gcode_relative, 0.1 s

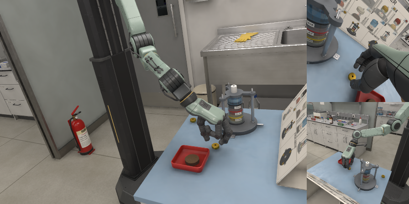R 678 -258 47, 0 0 -100, 98 19 0, 35, tips 19 29 149, 31 83 150, 8 84 150, -13 48 79. Base. Camera 1067 -914 562, -65 65 -40, 75 64 -19

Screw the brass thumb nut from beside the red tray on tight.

G91 G1 X-0.1 Y0.2 Z-6.9 A0.0 B0.0 C0.0 S35.6
